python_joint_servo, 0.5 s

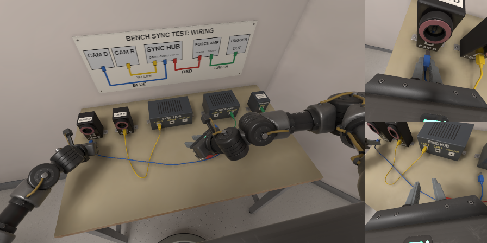R joints 64 44 -98 126 -24 -54 -83, 481 -124 148, 58 40 -71, 57 -82 1, 31. L joints 19 33 -34 92 -15 -51 -123, 618 305 41, 71 0 -70, 0 -100 0, 15. Torso joints 816. Base. Camera 125 -15 726, 62 -13 -78, -20 -98 0
right.servo_j([1.110, 0.760, -1.716, 2.202, -0.421, -0.934, -1.457])
right.gripper.move(0.031)
left.servo_j([0.335, 0.582, -0.601, 1.610, -0.254, -0.887, -2.147])
left.gripper.move(0.015)
torso.move(0.816)
base.move(0.000, 0.000, 0.000)

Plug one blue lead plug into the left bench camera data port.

left.servo_j([0.368, 0.566, -0.603, 1.564, -0.268, -0.872, -2.150])
left.gripper.move(0.000)
